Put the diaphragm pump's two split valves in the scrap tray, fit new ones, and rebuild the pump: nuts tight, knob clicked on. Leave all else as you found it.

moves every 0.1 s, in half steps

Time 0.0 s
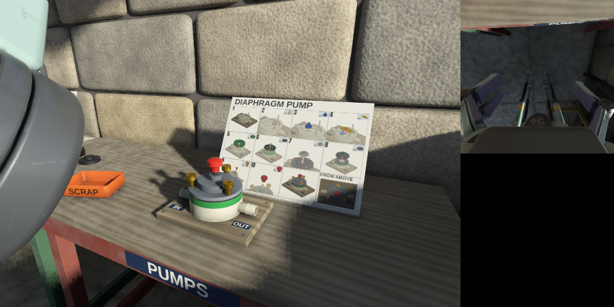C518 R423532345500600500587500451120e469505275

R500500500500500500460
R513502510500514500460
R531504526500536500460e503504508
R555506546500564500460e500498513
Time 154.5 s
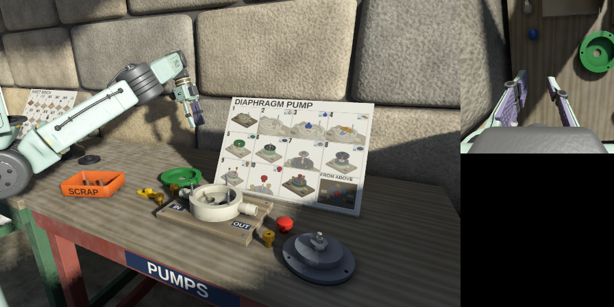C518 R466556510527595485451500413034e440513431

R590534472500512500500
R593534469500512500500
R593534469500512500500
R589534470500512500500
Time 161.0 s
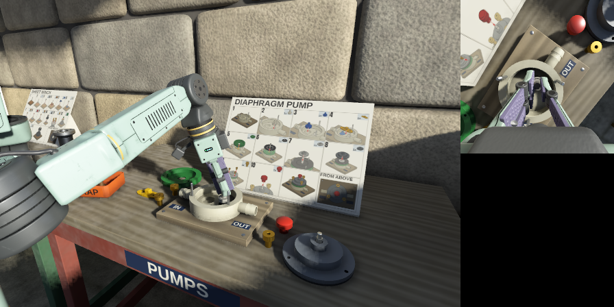C518 R496572398531595504513500401011e433539320

hold
R498500501500498500500
hold
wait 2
R500502500
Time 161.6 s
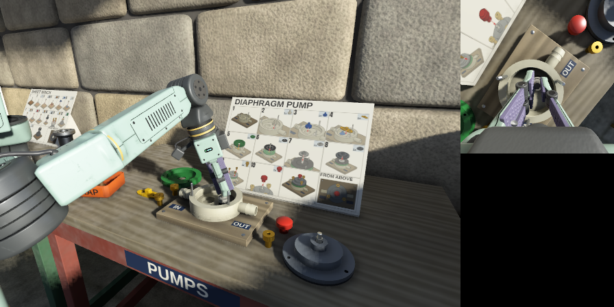C518 R495572398530595504514500401011e433539320

R500506500500500497500
R500508500
R500508500
R503510500
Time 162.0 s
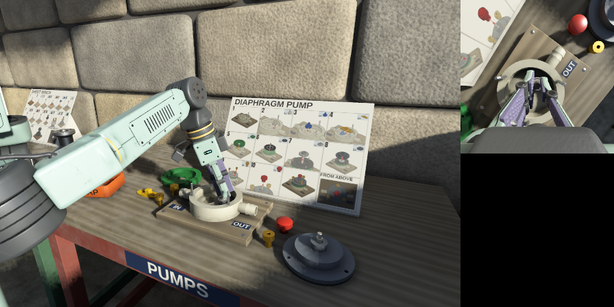C518 R495574398532595504514500401011e433540320

R502510499
R500508500
R500508500
R500510500
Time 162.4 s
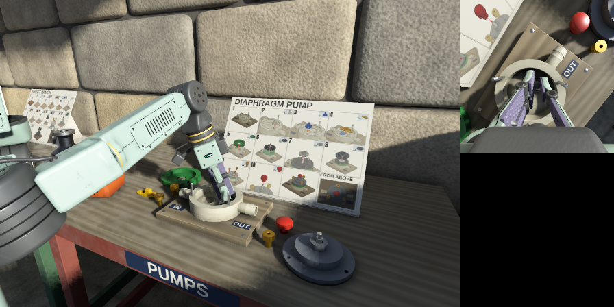C518 R496576398532595504514500401011e433541320

R500510500
hold
hold
hold
R500500500500500500510
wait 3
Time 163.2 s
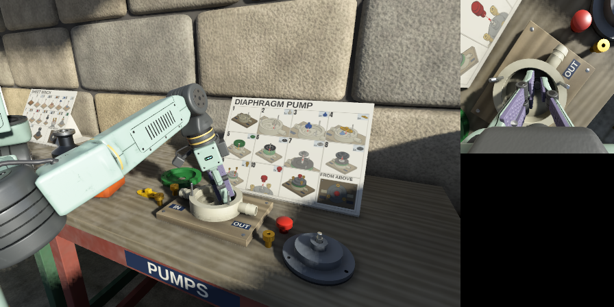C518 R496577398532595504514500401011e433541319

hold
hold
hold
hold
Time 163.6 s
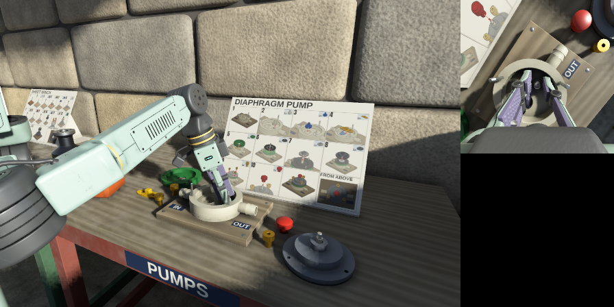C518 R496577398532595504514500401021e433541319

R500488500
R500466500
R495444507500502500500
R486428514500504503500
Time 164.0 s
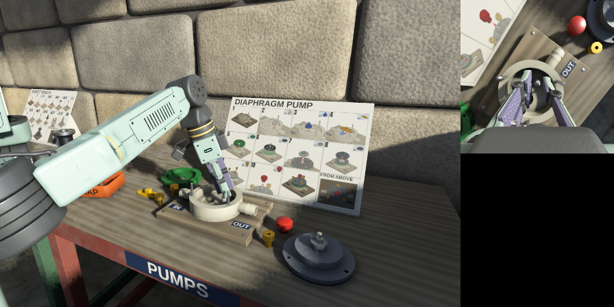C518 R495571399532595504514500401021e433538320

R468434533499508506500
R447454558499514508500
R433478579499518511500
R427488592498518514500
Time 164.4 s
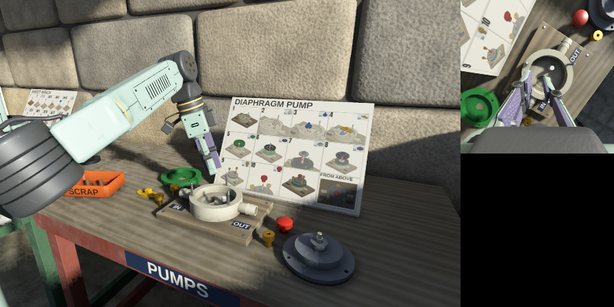C518 R485560410527596501505500400021e438528328

R437496594500518516500
R447502604501520514500
R464508608503520513500
R474510615502518512500
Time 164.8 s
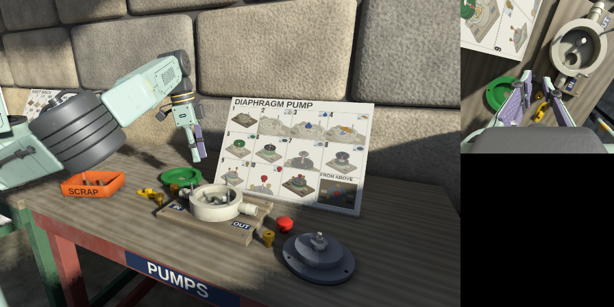C518 R475560431517599498491500400021e447521345

R486512614502516512500
R492514614503516510500
R501518617503516510500
R513518615503516507500
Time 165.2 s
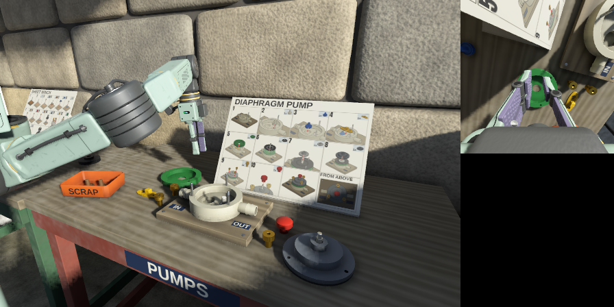C518 R473563455509600497479499402021e455520368

R528520608503516507500
R542522604503514507500
R554526600505514506500
R562526597504512505500
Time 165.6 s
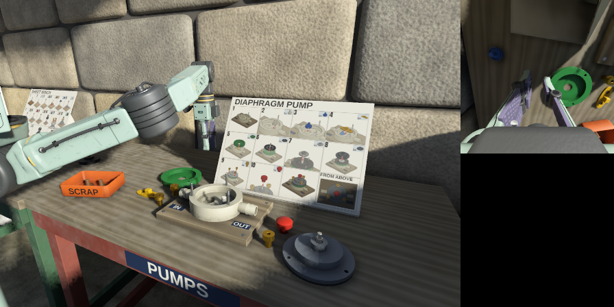C518 R480568477502600498468499405021e458523392

R566526588502510503500
R564526580504506502500
R558524563503504500500
R546520545
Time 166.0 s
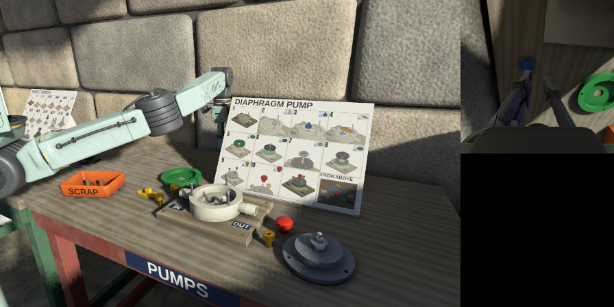C518 R493573494499600499463499407021e455528414

R530512525
R517506509
hold
hold
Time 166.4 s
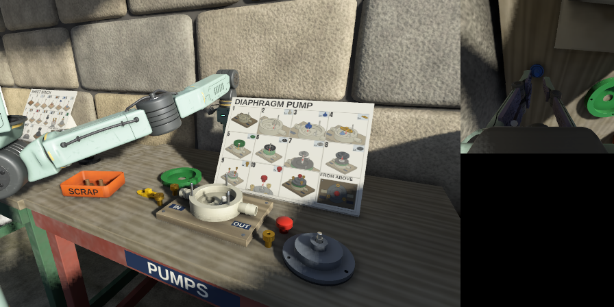C518 R497574497500600499463499407021e454530420

hold
R500500500
R500502500502500499508
R503518500
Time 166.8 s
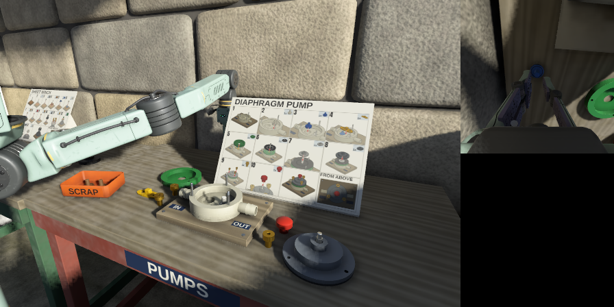C518 R497574497500600500463500407024e454530419

R504534499
R504540499
R502532499
R500522500
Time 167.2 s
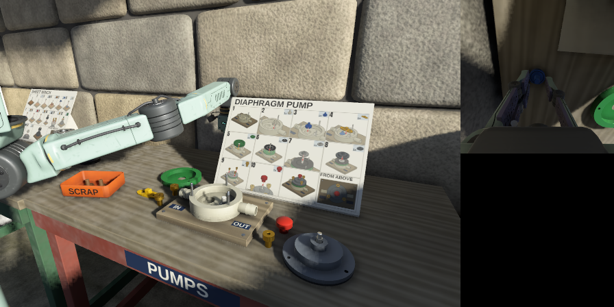C518 R497582497500600500463500407029e455533417

R500518500
hold
R500504500
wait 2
R500500500500500500479
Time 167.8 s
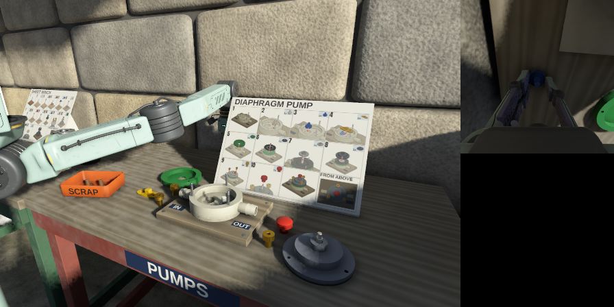C518 R497584497500600500463500407029e456534417

hold
hold
hold
hold
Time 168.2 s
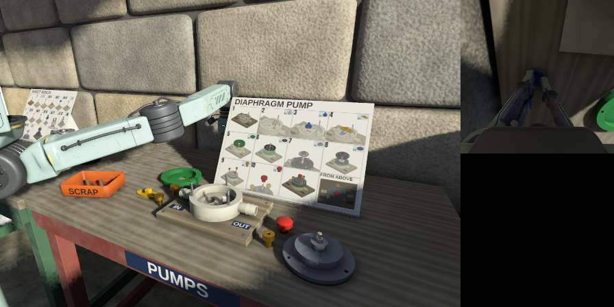C518 R497584497500600500463500407010e456534417

hold
hold
hold
R500490500
R500474500
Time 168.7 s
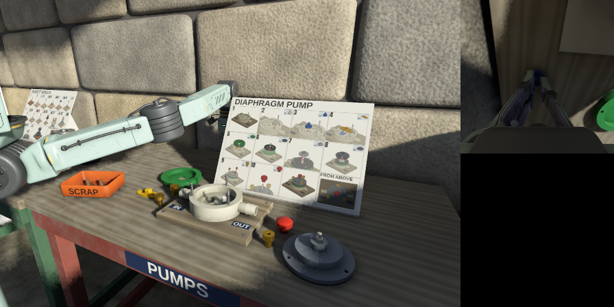C518 R497583497500600500463500407010e456534417

R488456492
R467444475
R448442454500502500500
R437450438498506501500
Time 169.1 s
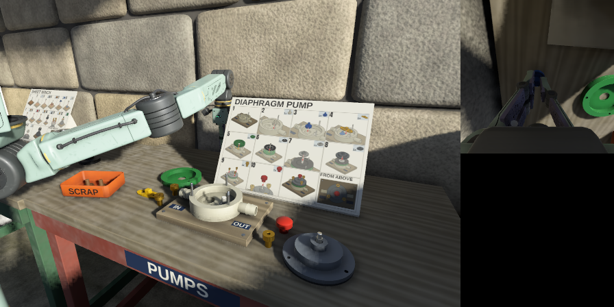C518 R491573492501600500463501407010e457528410

R433462423498510501500
R434470414500514503500
R439474405500516503500
R447478402500518503500
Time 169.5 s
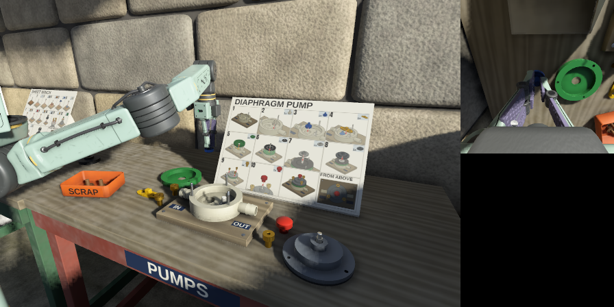C518 R478566475501600500455501411010e458522389

R458482396500522503500
R468484393500522503500
R477486391498522501500
R485486389498522501500
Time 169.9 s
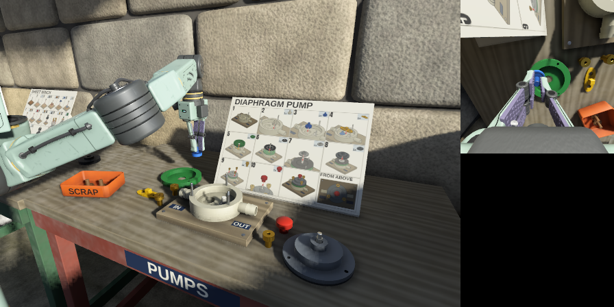C518 R471562453501600501442501419010e454519366

R494488387498522504500
R503490385498522504500
R512492388498522501500
R524492389498522501500
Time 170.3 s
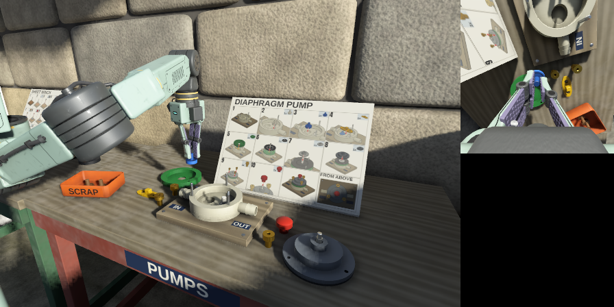C518 R471560430501600500430501429010e447519345

R537496393498520501500e457506427
R552498402498518501500
R558510413500516500500
R551526429500514500500
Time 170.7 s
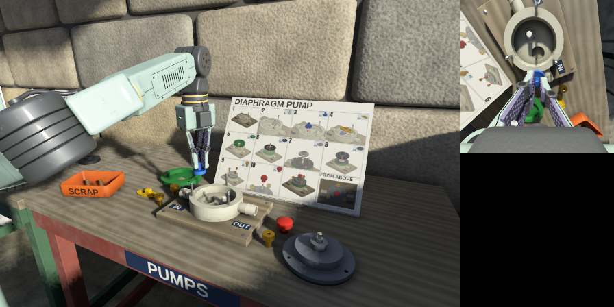C518 R480560410500600501421500439010e439522332

R533544455498510501500
R517558479
R503558495
R500544500
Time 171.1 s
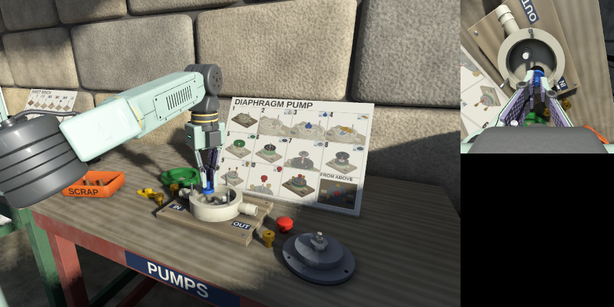C518 R484570404499600500418499442010e438528328

R500522500
R500508500
hold
hold
